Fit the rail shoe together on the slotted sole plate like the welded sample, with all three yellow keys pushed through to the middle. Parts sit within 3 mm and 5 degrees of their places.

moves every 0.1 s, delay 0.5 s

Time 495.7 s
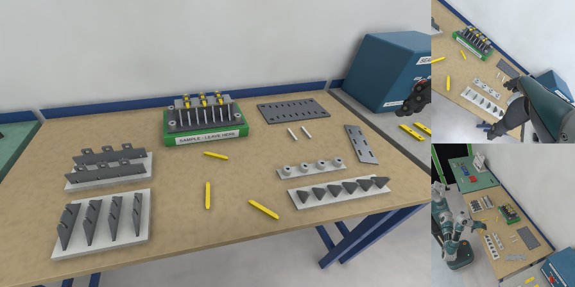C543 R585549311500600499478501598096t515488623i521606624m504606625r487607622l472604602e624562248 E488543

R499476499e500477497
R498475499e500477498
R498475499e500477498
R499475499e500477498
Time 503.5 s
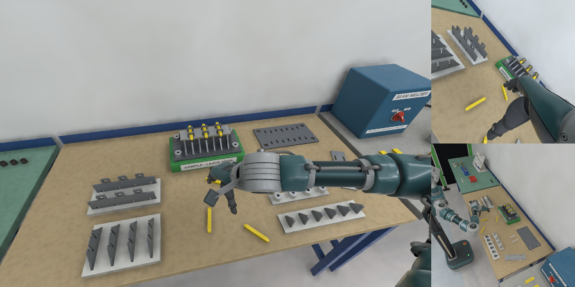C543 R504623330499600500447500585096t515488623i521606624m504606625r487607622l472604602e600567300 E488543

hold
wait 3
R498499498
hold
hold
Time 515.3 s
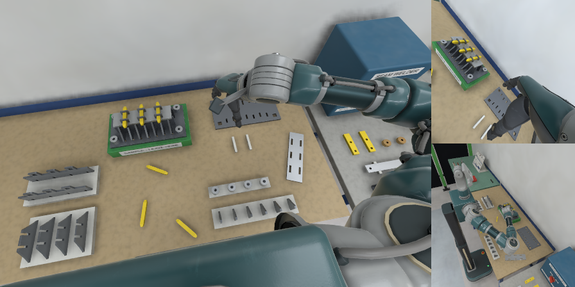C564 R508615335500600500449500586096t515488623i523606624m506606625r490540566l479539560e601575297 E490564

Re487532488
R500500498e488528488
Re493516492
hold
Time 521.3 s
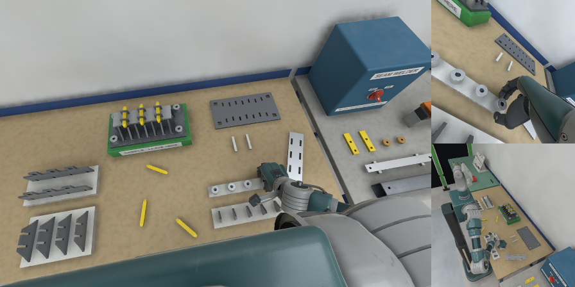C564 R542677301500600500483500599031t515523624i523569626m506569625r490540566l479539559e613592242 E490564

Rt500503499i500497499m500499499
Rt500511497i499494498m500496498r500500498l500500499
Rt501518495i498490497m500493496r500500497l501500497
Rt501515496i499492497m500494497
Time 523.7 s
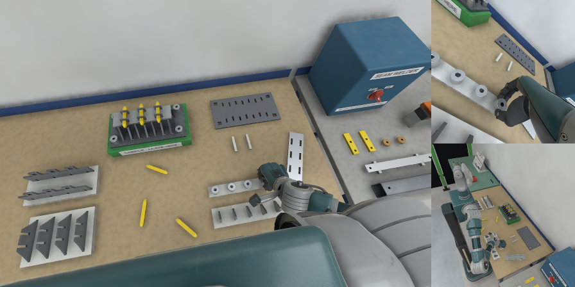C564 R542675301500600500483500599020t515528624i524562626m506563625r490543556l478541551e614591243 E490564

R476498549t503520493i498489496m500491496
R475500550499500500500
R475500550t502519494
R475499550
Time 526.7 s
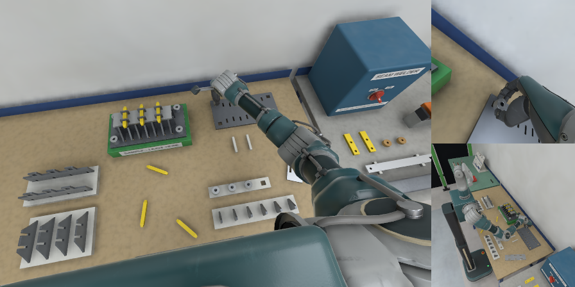C564 R499672390500600498482502598019t516528624i524562626m506563625r490543556l478541551e554612300 E490564

R500508498t500520494m499493498
R500509498
R501498499
hold
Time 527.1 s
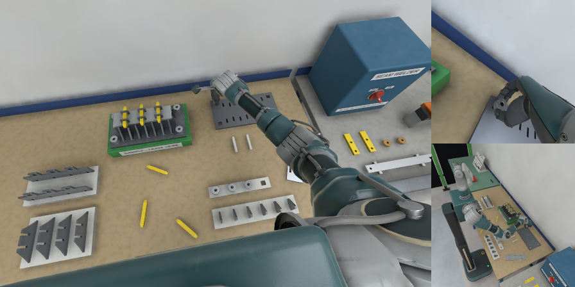C564 R498673391499600498482502598019t516528624i524562626m506562624r490543556l478541551e553612301 E490564

R502498500500500500500
hold
R499499498
Rt503520494m501491496
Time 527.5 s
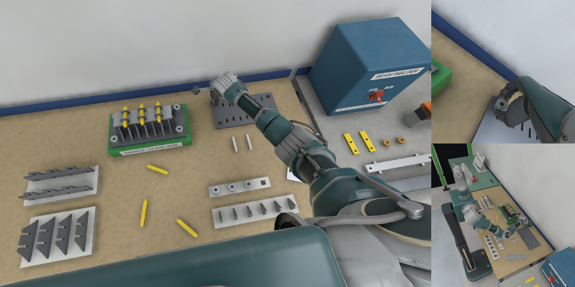C564 R498674392498600498482502598019t516527624i524561626m506562624r490543556l478541551e552612301 E490564

R500498498
R500496498500500501500
R499496498501500503500
R499496498501500506500
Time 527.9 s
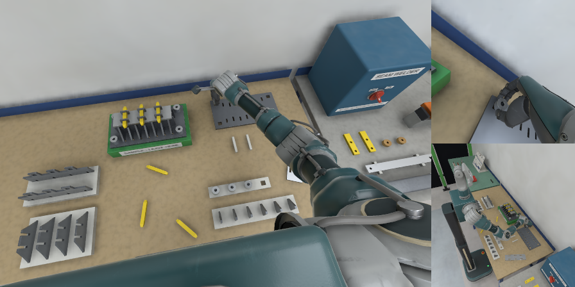C564 R498673391499600498482502598019t514528624i524561626m505563625r490543556l478541551e552612301 E490564

R500498498501500507500
R500499499501500506500
R500502498501500504500
R499503498
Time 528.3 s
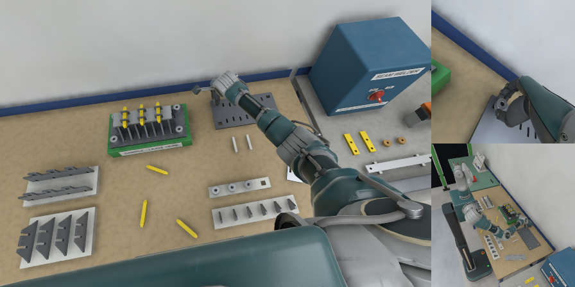C564 R498673391498600498482502598019t514528624i524561626m507563625r490543556l478541551e554613300 E490564

R499504498t504520494m499491496
R499505499
R500506498
R500508498
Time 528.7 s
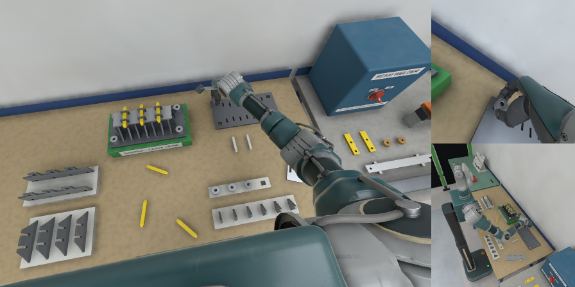C564 R498672391490599499482500598019t514528624i524561626m507563625r490543556l478541551e555613299 E490564

R501508498
Rt501520494m500493498
R500499499500500500500
hold
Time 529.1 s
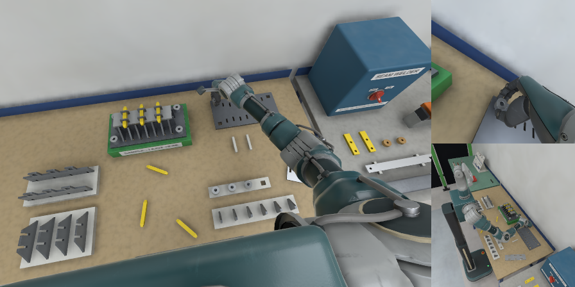C564 R498674391488599499482498598019t516528624i524562626m506562625r490543556l478541551e555614298 E490564

hold
hold
hold
R499498499
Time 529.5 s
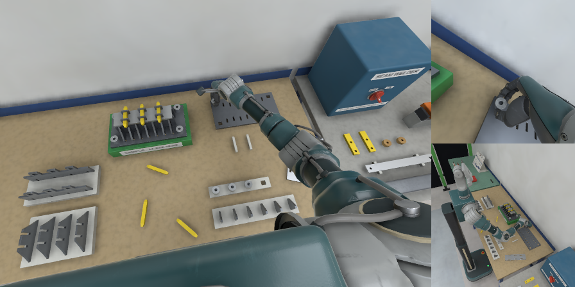C564 R497675391488599500482498598019t517528624i524562626m506562624r490543556l478541551e555614299 E490564

R499497499
R500496499500500501500
R500495500500500502500
R501495500499500505500
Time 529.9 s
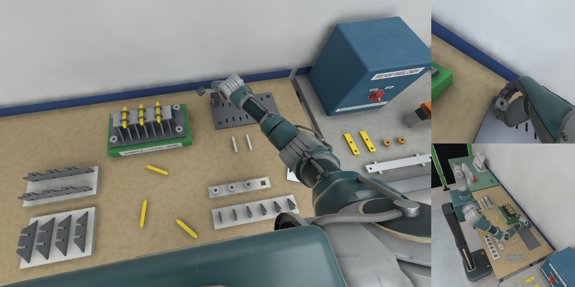C564 R497675391488599499482498598019t516528624i524562626m506562625r490543556l478541551e555614298 E490564

R502495500498500507500
R503495500498501509500
R503497499498501508500
R502499498499501506500
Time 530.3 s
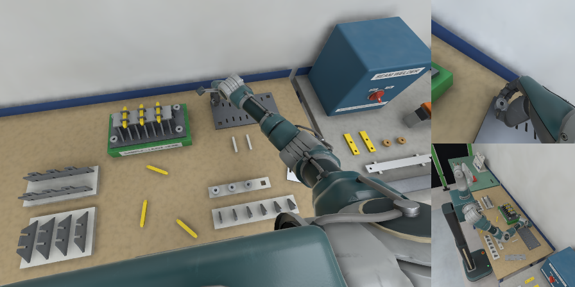C564 R497674391487599499482498598019t516528624i524562626m506562625r490543556l478541551e556614298 E490564

R501501498499500504500t500520494
R499503498
R499504499
R498505498
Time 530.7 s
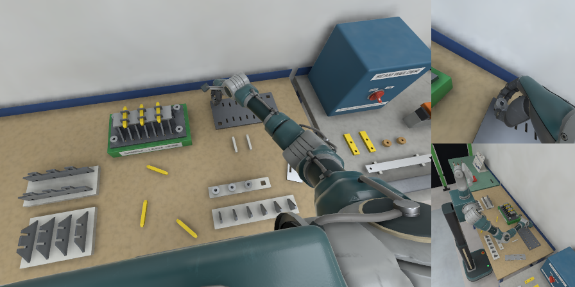C564 R498672391477597497482499598019t516528624i524562626m506562625r490543556l478541551e558614298 E490564

R499505498
R500506498
R500506499
hold
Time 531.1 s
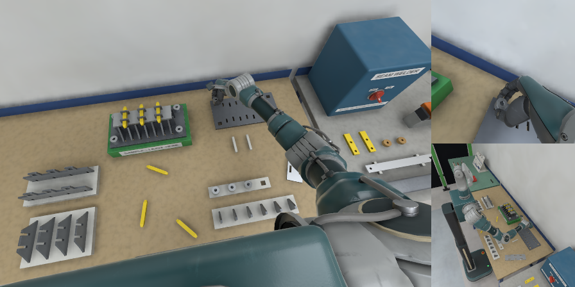C564 R498673391472596495482500598019t515528624i524562626m506563625r490543556l478541551e558614297 E490564

hold
hold
Rt501512497i499493498m500495498
Rt500502500i500499500m500499500
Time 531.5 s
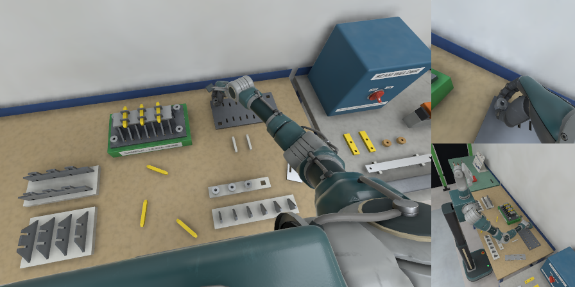C564 R498675391472596495482500598019t515528624i524562626m506563625r490543556l478541551e557614298 E490564

Rt500499500i500501500m500501500
Rt500499500i500502500m500502500
Rt500499500i500502500m500503500
Rt500498500i500503500m500504501
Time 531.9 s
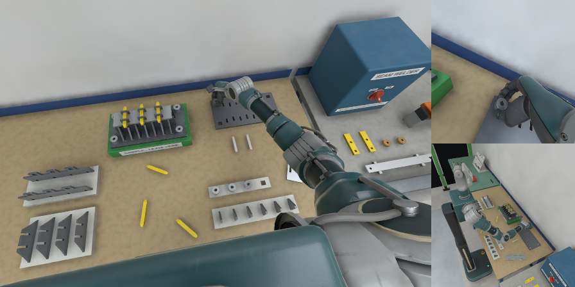C564 R498676391472596496482499598019t515528624i524562626m506562625r490543556l478541551e557614298 E490564

Rt500493500i499510500m500510501r500498502l500499501
R499500499t500493500m500513501r500499504l500499503
Rt500496500m501513501r500498507l501498506
Rt501500500m501510501l500500504
Rt500501500i501500499m501501500r500500504l500500502
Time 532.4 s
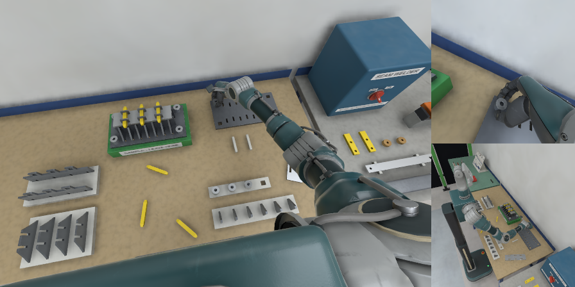C564 R498676391472596495482499598024t515525625i524564626m505564625r490543556l478541551e557614297 E490564

Rt500501500m500497500r500500502l500500502
R499496498m500495500r500500502
R499491499r500500502
R500485498r500500502l501500502
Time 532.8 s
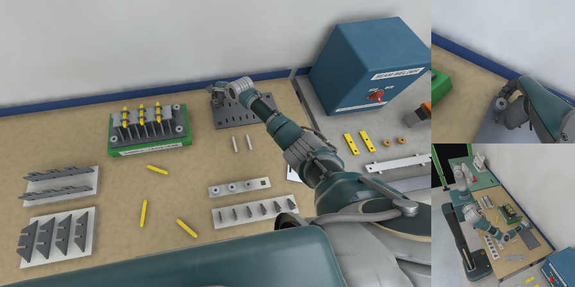C564 R498676391472596495482500598041t515519625i523573626m506576626r490541561l478540555e557614298 E490564

R501478494500500499500
R504477484500500498500r500499501
R508482470501500497500
R512490458501500497500m500501500
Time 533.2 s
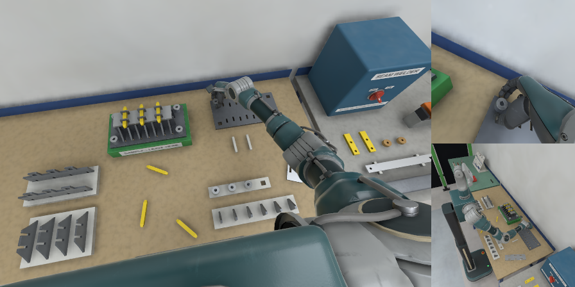C564 R498675391472596495482500598039t515520625i524573625m506574626r490541564l478540558e558614297 E490564

R514495450500500496500
R514497447500500495500e533504468
R514499447500500495500
R514499447500499495500t500499500i500501500
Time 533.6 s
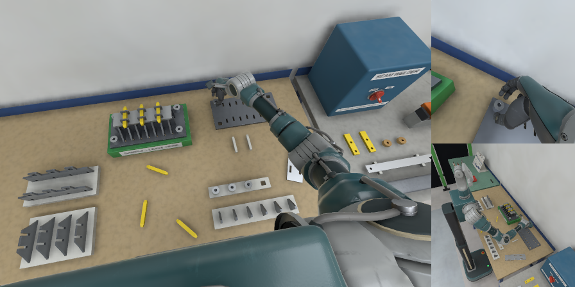C564 R500668387474596496482500598038t515520625i524573625m506573626r490540566l479540559e565615293 E490564

R514499447500499496500
R515499446501500496500
R515499446501500495500
R514499446500500495500
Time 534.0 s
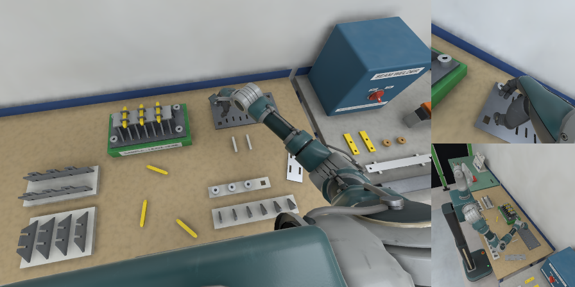C564 R506666367480598497483499599039t515520625i524573625m506574626r490540566l479540559e578617280 E490564

R514499447500500495500e525487469
R514499447500499495500i500501500m500501500
R515499447500499495500
R514499447500500495500
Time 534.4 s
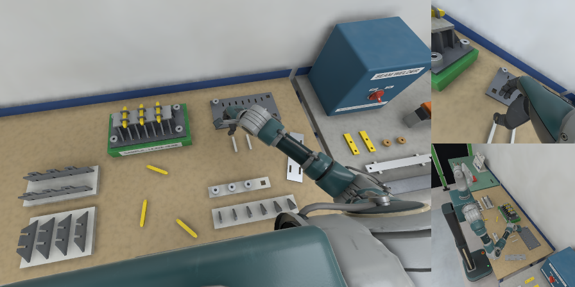C564 R512666346485599498483499599040t515519625i524574625m506574626r490540566l479540559e589616265 E490564

R514499448500500495500
R513500452500500495500
R511502459500500496500e515483477
R507505468500500497500
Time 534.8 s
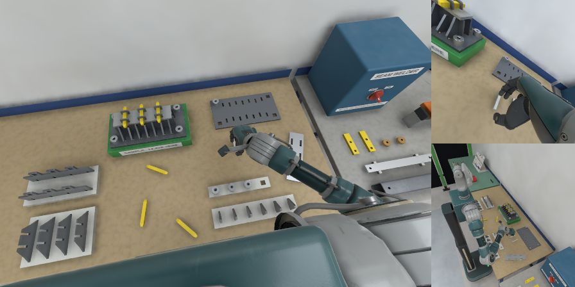C564 R519666325492600499482499598041t515519625i524575625m507575626r490540566l479540559e598611252 E490564

R504508480500499498500
R502508489
hold
hold
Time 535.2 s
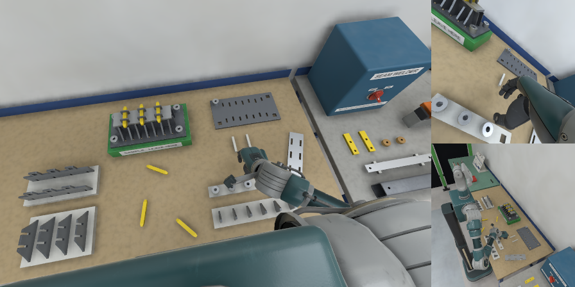C564 R525666308497600500483500599041t515519625i524575625m507575626r490540566l479540559e603607243 E490564

hold
hold
R499505499
R499510499i500499500m500499500
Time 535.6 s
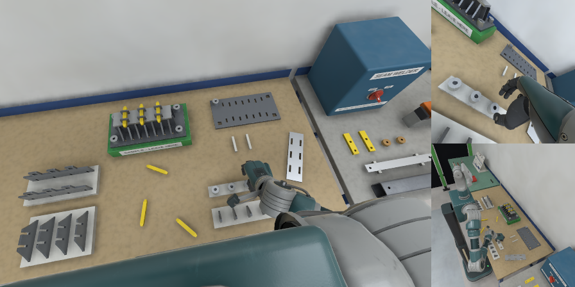C564 R527668298500600500482500598041t515519625i524575625m507575626r490540566l479540559e605603237 E490564

R499515499
R499517500t500501500i500498500m500498500
R499516500
R499512499
hold
